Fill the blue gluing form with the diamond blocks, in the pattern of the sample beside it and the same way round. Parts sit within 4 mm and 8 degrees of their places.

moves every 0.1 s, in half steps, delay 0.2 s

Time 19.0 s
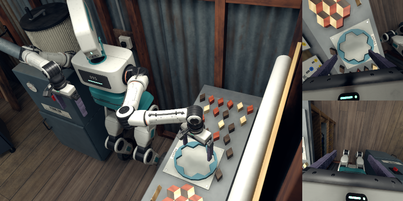C545 R368723469500600500413500549128e318669523 L513767420500600501429499570128e439711439

L564512444498504498460
L560528446498502498460
L551546455498502498476
L536560469498504498500
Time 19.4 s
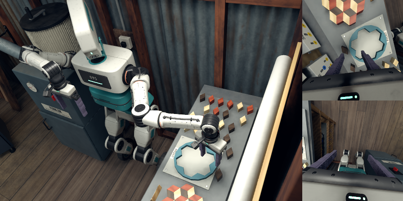C545 R368723469500600500413500549128e318669523 L526768408500600501430499572061e456710438

L520564481
L509550491
L503530496498502500500e498508502
hold
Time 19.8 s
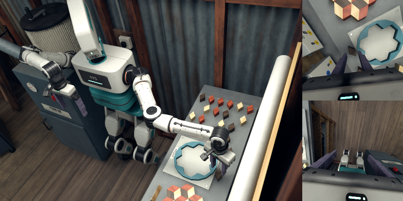C545 R368723469500600500413500549128e318669523 L533781402500600501432500573046e467717439

L500502500
hold
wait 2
L500516500
L502532500
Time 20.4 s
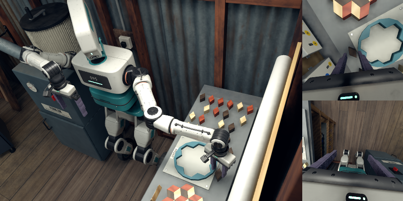C545 R368723469500600500413500549128e318669524 L533784402500600500432500574046e468718439

L502530498
L500518498500498500475
L500508500
hold
